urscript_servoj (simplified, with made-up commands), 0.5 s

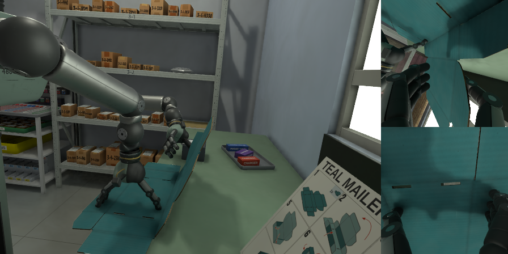R joints 89 17 -115 89 -65 -1 -18, 518 -78 806, 0 0 -100, -100 0 0, 126, tips 0 -90 135, 23 88 137, 0 88 138, -23 88 138. L joints 38 38 -33 77 -60 13 -38, 650 125 919, 32 -85 -42, 82 46 -33, 60, tips 0 40 145, 23 -38 147, 0 -38 147, -23 -38 147. Torso joints 742. Base. Camera 737 -710 1218, -8 97 -23, 99 9 7
right: servoj([1.5499, 0.3014, -1.9998, 1.5591, -1.1336, -0.0217, -0.3077])
right: rq_move(0)
right: set_thumb([0.000, -0.090, 0.135])
right: set_index([0.023, 0.088, 0.137])
right: set_middle([0.000, 0.088, 0.138])
right: set_ring([-0.023, 0.088, 0.138])
left: servoj([0.6687, 0.6623, -0.5726, 1.3465, -1.0405, 0.2300, -0.6554])
left: rq_move(134)
left: set_thumb([0.000, 0.040, 0.145])
left: set_index([0.023, -0.038, 0.147])
left: set_middle([0.000, -0.038, 0.147])
left: set_ring([-0.023, -0.038, 0.147])
set_torso([0.742])
set_base([0.000, 0.000, 0.0000])

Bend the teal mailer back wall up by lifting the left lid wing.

right: servoj([1.5374, 0.2872, -2.0060, 1.5130, -1.1362, 0.0197, -0.3395])
right: set_thumb([0.000, -0.084, 0.139])
right: set_index([0.023, 0.086, 0.138])
right: set_middle([0.000, 0.086, 0.138])
right: set_ring([-0.023, 0.086, 0.138])
left: servoj([0.5180, 0.7942, -0.5627, 1.5927, -0.9360, 0.2357, -0.9050])
left: rq_move(141)
left: set_thumb([0.000, 0.036, 0.145])
set_base([0.000, 0.000, -0.0003])
